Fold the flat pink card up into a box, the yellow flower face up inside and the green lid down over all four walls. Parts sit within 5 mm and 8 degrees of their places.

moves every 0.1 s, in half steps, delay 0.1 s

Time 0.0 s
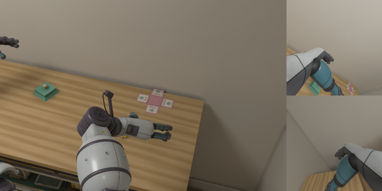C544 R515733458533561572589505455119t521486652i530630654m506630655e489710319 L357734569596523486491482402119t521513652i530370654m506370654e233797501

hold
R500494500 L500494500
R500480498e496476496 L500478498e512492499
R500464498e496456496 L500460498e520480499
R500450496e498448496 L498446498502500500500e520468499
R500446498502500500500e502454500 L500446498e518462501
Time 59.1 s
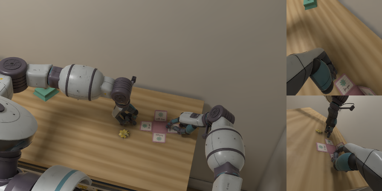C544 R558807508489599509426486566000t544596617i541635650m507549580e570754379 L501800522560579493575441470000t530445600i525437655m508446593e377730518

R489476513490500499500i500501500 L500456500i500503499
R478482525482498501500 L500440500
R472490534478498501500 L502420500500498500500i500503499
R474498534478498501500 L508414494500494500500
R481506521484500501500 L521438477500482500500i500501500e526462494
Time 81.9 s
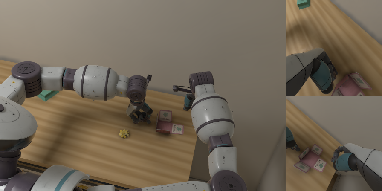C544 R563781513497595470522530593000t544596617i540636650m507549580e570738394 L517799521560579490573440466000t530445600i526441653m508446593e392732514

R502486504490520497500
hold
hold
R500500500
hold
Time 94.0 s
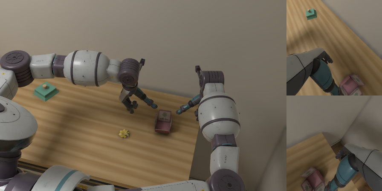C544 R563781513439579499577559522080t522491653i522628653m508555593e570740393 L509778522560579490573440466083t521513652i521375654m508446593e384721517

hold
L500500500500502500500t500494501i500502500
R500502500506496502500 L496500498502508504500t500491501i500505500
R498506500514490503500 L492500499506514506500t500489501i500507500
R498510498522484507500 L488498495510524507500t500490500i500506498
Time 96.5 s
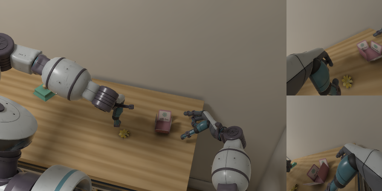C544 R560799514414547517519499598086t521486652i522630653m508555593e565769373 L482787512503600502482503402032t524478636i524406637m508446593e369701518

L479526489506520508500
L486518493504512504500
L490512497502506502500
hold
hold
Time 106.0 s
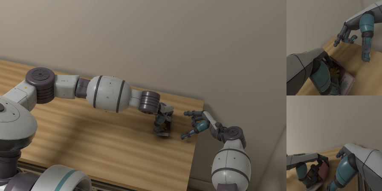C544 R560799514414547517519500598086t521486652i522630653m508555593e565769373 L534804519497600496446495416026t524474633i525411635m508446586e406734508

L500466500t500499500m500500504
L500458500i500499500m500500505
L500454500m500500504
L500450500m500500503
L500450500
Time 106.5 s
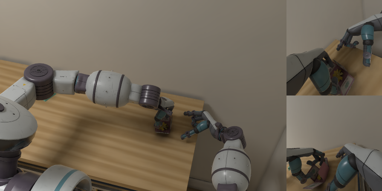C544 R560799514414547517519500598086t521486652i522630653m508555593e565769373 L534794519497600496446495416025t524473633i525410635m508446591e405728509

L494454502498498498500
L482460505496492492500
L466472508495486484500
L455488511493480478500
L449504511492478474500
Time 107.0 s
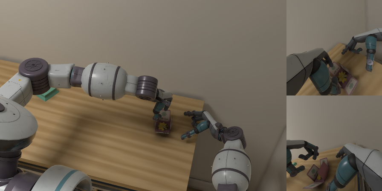C544 R560799514414547517519500598086t521486652i522630653m508555593e565769373 L529784520508599493453497412025t524473633i525410635m508446592e396726513

L449508511492478474500
L450508509492478474500
L452508509493480476500
L460508506493482480500
L470504506495486484500
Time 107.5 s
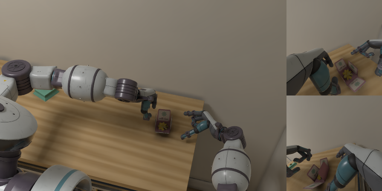C544 R560799514414547517519500598086t521486652i522630653m508555593e565769373 L518785522529595491468500405025t524473633i525410635m508446592e377735518

L482502503495492490500
L490502503498496496500
L496502500498498498500
hold
hold
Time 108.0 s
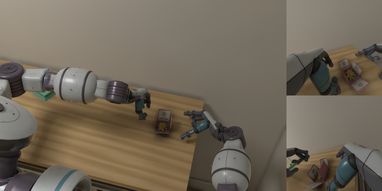C544 R560799514414547517519500598086t521486652i522630653m508555593e565769373 L515786523536593490474499403025t524473633i525410635m508446592e373737518

hold
L502514498500496494500t500497500i500503500
L504528496499492488500t500493500i501507500
L504542496497488480500t500490500i501510500
L506548496497486476500t500491500i501510500
L512556493496486474500t500493500i501505500
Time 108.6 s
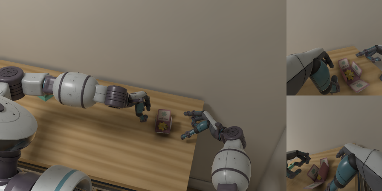C544 R560799514414547517519500598086t521486652i522630653m508555593e565769373 L516791522546589491480500402013t524465633i526419635m508446592e370747517

R498502502500498500500 L520558493497486476500t500495500i501505500
R487514509500494502500 L530550492497490484500t500506500i500502500
R471528518500490502500 L534538494t500499498i501509497m500500498
R455536521498490502500 L524520497t500502500i500501500m500500501
R447530519498492500500 L508508499t500498501m500500501
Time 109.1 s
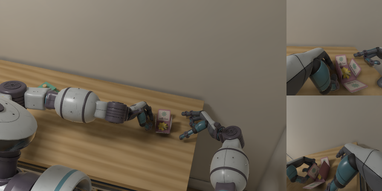C544 R556803516412547513514500599086t521486652i522630653m508555593e563773378 L523803521558581493488500401005t524462632i527428634m508446592e374758513

R451518513 Lt500500501i500498501
R458508507e500504498 Lt501493498i501506498m500500498
R470502502e504498494 Lt500498500i500499501m500499500
R474500504e502498494 Lt499498500m500500501
R476500503e500502496 Lt499501501i499496501m500500501
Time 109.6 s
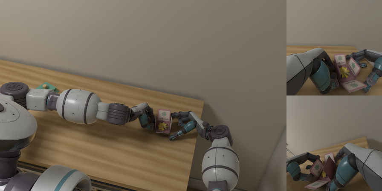C544 R545806518412547510512501599086t521486652i522630653m508555593e562774378 L523803521558581493488500401002t524458633i527426635m508445593e374759513

R476500503e500502496
R486500501e500502498
hold
R500500500
hold
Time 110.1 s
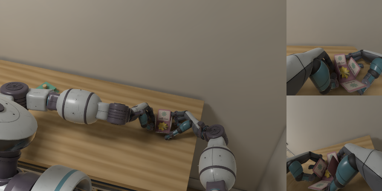C544 R542806519412547510512501599086t522486652i522630653m508555593e562774378 L523803521558581493488500401003t524459633i527425635m508446593e374758513

Rt500507502i500498501
R500500500502500500500t500510502i500495502
R502498500t500512501i500492502
R502498500t499512500i499490501
R500496500t498510500i499492500
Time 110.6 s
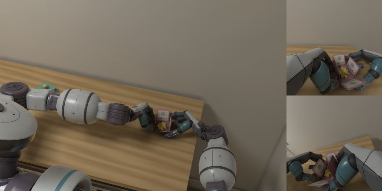C544 R542806519412547511512500599067t522499654i522619656m508555593e562775377 L523803521558581493488500401003t524459633i527425635m508446593e374759513

R498494500t499510500i500493499
R496492500t500510500i500493499
R496492500t500510500i500491500
R496494500t500503500i500490500
R498496500t500497500i500501500
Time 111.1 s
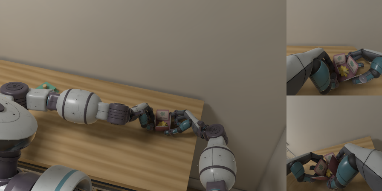C544 R541804519412547511512500599048t521512654i521605655m508555593e562774377 L523803521558581493488500401003t524459633i527425635m508446593e374759513

R498498500t500501500i500501500m500500498
R498498500t500504500i500498500m500499496
hold
R498500500m501500496
Rt500503500i500497500m501500497
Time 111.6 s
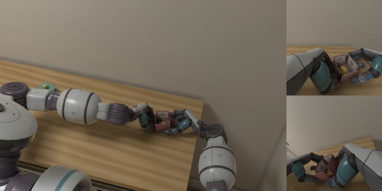C544 R541804519412547511512500599045t521513654i521605655m508554589e563774377 L523803521558581493488500401003t524459633i527425635m508446593e374759513

Rm500500497
Rt500503500m500500498 L498498500
Rt500503500i500497500 L482486503500500498500
L466470504
Rt500503500i500497500 L456450507
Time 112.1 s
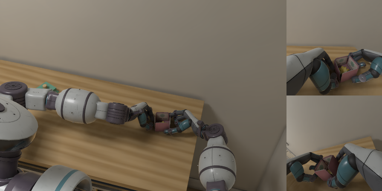C544 R541804519412547511512500599042t521516654i521602655m509554586e563774377 L520800521559581493488500401003t524459633i527425635m508446593e370757514

L460436505
Rt500503500i500497500 L470440504
L480456503
L490474501
R500504500m500500501 L494484502
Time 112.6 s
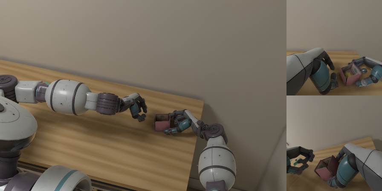C544 R540804519412547511512500599040t521517654i521601655m509554586e563774377 L513788522559581493488501401003t524459633i527425635m508446593e363751517

Ri500499500m500500502
R500504500t500501500m500500503
R500504500 L500500500
R500506500m500500502
R500506500
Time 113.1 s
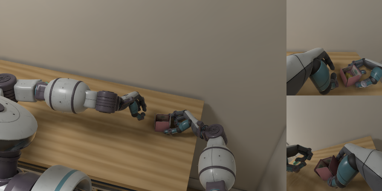C544 R540805519412547511512500599040t521517654i521601655m509554589e562774377 L512787522559581493488500401003t524459633i527425635m508446593e363750517

Rm500500502
hold
Ri501500500
R500502500
hold
Ri500499500
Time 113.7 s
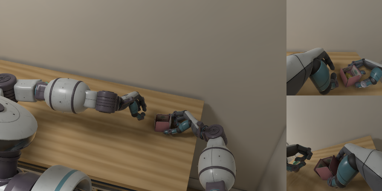C544 R540806519412547511512500599040t521517654i522601655m509554591e562775377 L512787522559581493488500401003t524459633i527425635m508446593e363750517

hold
Ri499499500 Lt500501502i499498503
Lt501510511i497486514
Lt501527519i495465519
Lt498545516i496454512
Lt500539508i499468503
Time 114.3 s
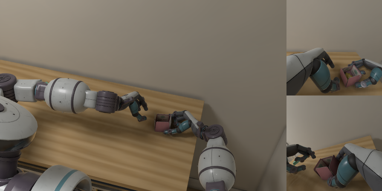C544 R540806519412547511512500599040t522517654i521602655m509554591e562775377 L512787522559581493488500401050t524487653i521389655m508446593e363750517

Lt498526499i500485498
Lt498511497i500493498
Li500495499
Lt499502499
Rt499500500
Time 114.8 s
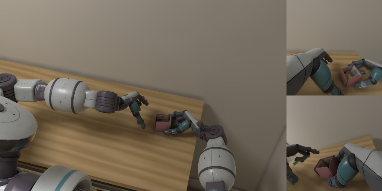C544 R540806519412547511512500599040t522517654i521602655m509554591e562775377 L512787522559581493488500401085t521513652i521370653m508446593e363750517

hold
hold
hold
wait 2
L474500506500492498500t500493502i500501501
L445500513500482498500t500489502i500504502
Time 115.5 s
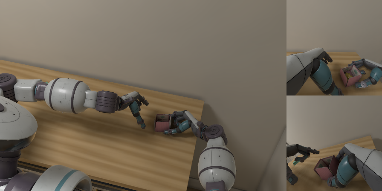C544 R541806519412547511512500599041t522517654i521601655m509554591e562775377 L511787523559581494490500401084t521512652i521371653m508446593e362751517

L415502521502474496500t500487502i500507502
L401500524502470496500t500488500i500509501
L393502527502468496500t500490500i500510501
L393500527502466498500t500491499i500509499
L393502527502466498500t500491500i500509500
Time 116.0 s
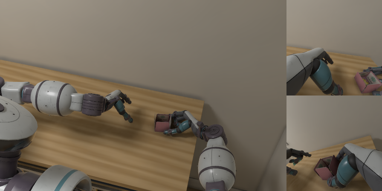C544 R540806519412547511512500599041t521517654i521602655m509554591e562775377 L486787529561578511516502401058t522493653i522386655m508446593e344754516

L393500527502468498500t500490500i500510500
L392502529502470498500t500489500i500510500e427500489
L392502529502470498500t500490500i500510500e429498486
L392502529502468498500t500491500i500510500e431500484
L393502527502468498500t500493500i500510500e433502482
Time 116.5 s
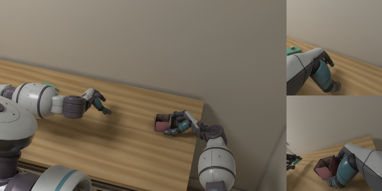C544 R540806519412547511512500599041t521517654i521602655m509554591e562775377 L461787536559576527539502408036t522479653i522400655m508446593e325755512

L394500529502468498500t500499500i500505500e433502480
L392500529502470498500t500498500i500505500e433498478
L392502529502470498500i500504499e432496476
L394502529502470498500t500490498i501512498m500500497e437476480
L394502529502468498500t500499500i500502500m500500501e439462484
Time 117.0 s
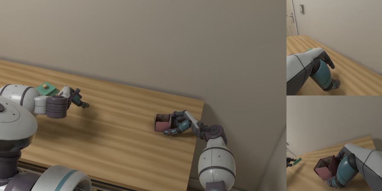C544 R540806519412547511512500599041t521517654i521602655m509554591e562775377 L433787544552574543562502422026t521474653i522410654m509446593e307753506

L394500529502468498500t500496500i500504500m500500501e439468480
L394502529502470498500t500504501i500496501
L394502531502474498500
L394504529500476498500t500503500
L394502529500478498500i499499500
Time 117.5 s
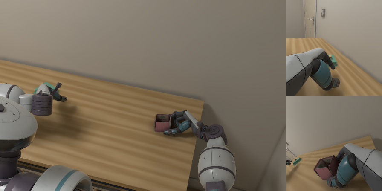C544 R540806519412547511512500599041t521516654i521602655m509554591e562775377 L405788552542572556580501440024t521473653i523411655m509446593e290748498

L398502530500482500500
L402504528502486500500
L421504523502488500500e450478465
L443502516500492500500
L467500510500494500500
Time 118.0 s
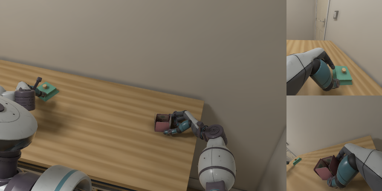C544 R540806519412547511512500599041t521516654i521602655m509554591e562775377 L380788559534571562587500452025t521473653i522411655m509446593e275744488

L480502505
hold
hold
hold
hold
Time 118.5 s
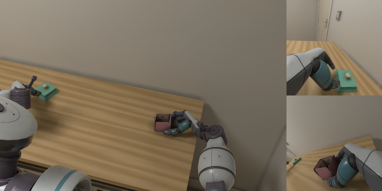C544 R540806519412547511512500599041t522516654i521602655m509554591e562775377 L377789559534571562588500453025t521473653i522411655m509446593e274743487

L511504517
L522510535
L529512542
L524512539500502502500
L520508529
L515508523
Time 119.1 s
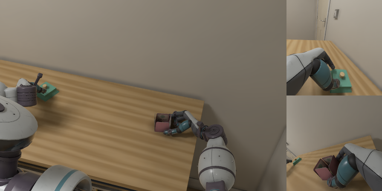C544 R540806519412547511512500599041t522516654i521601655m509554591e562775377 L383791568533571562588500452025t521473653i522411655m509446593e280746492

L513508521
L511508521
L511508521
L511508519
L507506512
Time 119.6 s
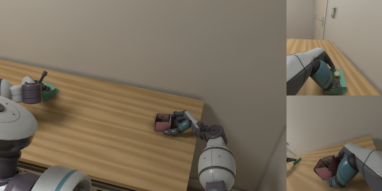C544 R540806519412547511512500599041t521516654i521601655m509554591e562775377 L386793573534571562588500452025t521473653i522411655m509446593e284748494

L502502504
hold
hold
Lt500497500i501504500
Lt500495500i501506500
hold
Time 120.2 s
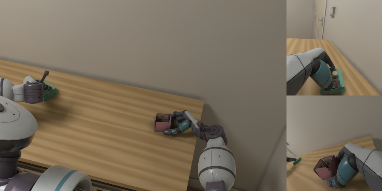C544 R540806519412547511512500599041t521516654i521601655m509554591e562775377 L386793574534571562588500452023t521472653i523413655m509446593e284748495

Lt500496500i500505500
Lt500496500i500505500
Li501505500
Lt500496500i501506500
Lt500496500i501505500
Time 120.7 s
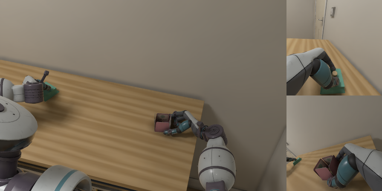C544 R540806519412547511512500599041t521516654i521601655m509554591e562775377 L386793574534571562588500452012t522466653i524421655m509446593e284748495

Lt499496500i500505500
Lt499496500i500505500
Lt500498499i500503499
Lt501494498i501506497m500500497
Lt501491498i501509497m500501496
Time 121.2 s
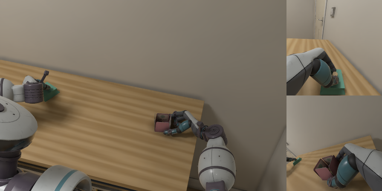C544 R540806519412547511512500599041t521516654i521601655m509554591e562775377 L386793574534571562588500452008t521463653i524425655m509446593e284748495

Lt501491498m500500496
Lm500500496
Lm500500496
Lm500500496
hold
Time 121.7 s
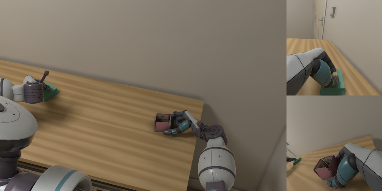C544 R540806519412547511512500599041t521516654i521601655m509554591e562775377 L386793574534571562588500452006t521462653i524426655m509446585e284748495

Lm500500496
L500496500
L500488500m500500496
L500476500
L500462500m500499498
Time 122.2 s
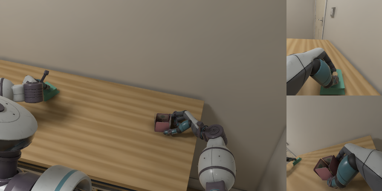C544 R540806519412547511512500599041t521516654i521601655m509554591e562775377 L386792574534571562588500452007t521462653i524426655m509446580e284747495

L518458495500504500500
L551464483500512500500e519488517
L578472471500518500500e534490526
L592474466500522500500
L594474466500524500500
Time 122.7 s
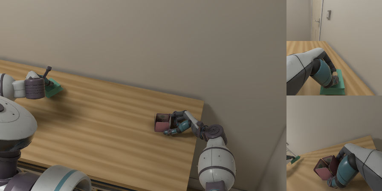C544 R540806519412547511512500599041t522516654i521601655m509554591e562775377 L398783570539571559583500444007t521462653i524426655m509445579e290744499

L594480466500524498500
L594482466500522498500
L596484466500522500500
L596488466500522500500e556500529
L596494466500522500500e556502527
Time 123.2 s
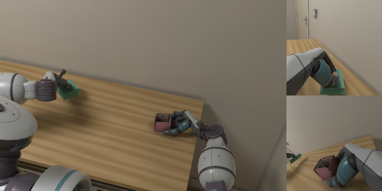C544 R540806519412547511512500599041t521516654i521601655m509554591e562775377 L423778561550571550570501429007t521462653i524426655m509445579e303745507

L596496464500522498500e560502524
L596496464500522498500
L596496464500520500500
L596498466500520500500
L598498466500522498500
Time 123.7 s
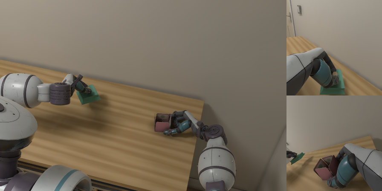C544 R540806519412547511512500599041t521516654i521601655m509554591e562775377 L451777550559571539555501416007t521462653i524426655m509445579e320747513

L596498466500522498500
L596496466500520500500
L596496466500520500500e569496516
L596496464500522498500e569494512
L596498466500522498500
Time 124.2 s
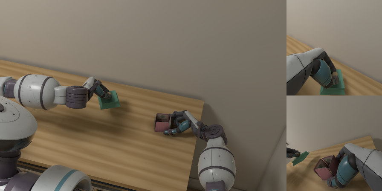C544 R540806519412547511512500599041t522516654i521601655m509554591e562775377 L474776542564571528540500408007t521462653i524426655m509445579e338747517

L596496466500520500500
L596498466500520500500
L598496464500518498500
L596498466500518498500
L596498466500516500500
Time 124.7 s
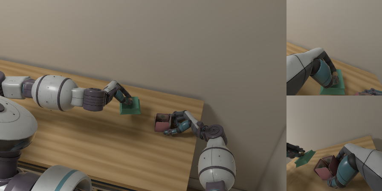C544 R540806519412547510512500599041t522516654i521601655m509554591e562775377 L502775532569571515522500402007t521462653i524426655m509445579e358747518

L596500466500514500500
L598500464500512498500
L596500464500510498500
L584498469500508500500
L565498476502506500500
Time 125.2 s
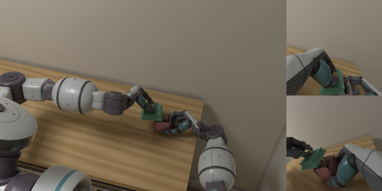C544 R540806519412547510512500599041t522516654i521601655m509554591e562775377 L524775523570571509512500401007t521462653i524426655m509445579e379747515

L541500485502504498500
L524500493
L510500497
L504500498
hold
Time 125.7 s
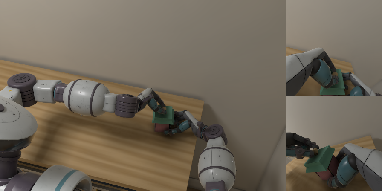C544 R540806519412547511512500599041t522516654i521601655m509554591e562775377 L532775520570571507510501400007t521462653i524426655m509445579e385747514

L500500500
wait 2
L496510500500498500500
L494520500500494500500
L496524500
L500520500
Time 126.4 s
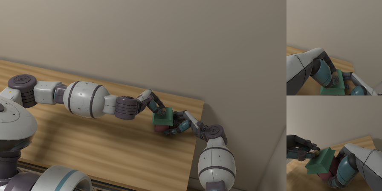C544 R540806519412547511512500599041t522516654i521601655m509554591e562775377 L532778520570570509512501401007t521462653i524426655m509445579e385749514

L500518500t502491498
L500518500
hold
hold
hold
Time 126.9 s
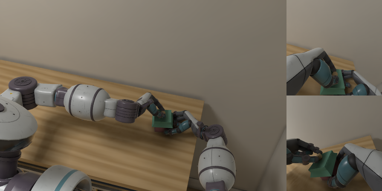C544 R540806519412547511512500599041t522516654i521601655m509554591e562775377 L532781520570571509512501401007t522462653i524426655m509445579e385751513

hold
Rt500501500
Rt500499500i500499500
Ri500501500
Rt500499500
Rt500499500i500502500
Rt500498500i500502500
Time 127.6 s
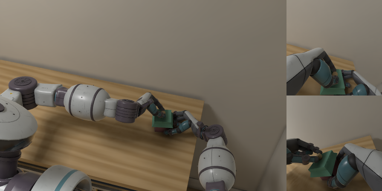C544 R540806519412547511512500599044t522514654i521604655m509554591e562775377 L532781520570571509512501401007t522462653i524426655m509445579e385751513

Rt500494500i500505500
Rt499489500i500508500m500500501
Rt499487500i500510500m500500502
Rt499487499i500510500
Rt499487499i500509500
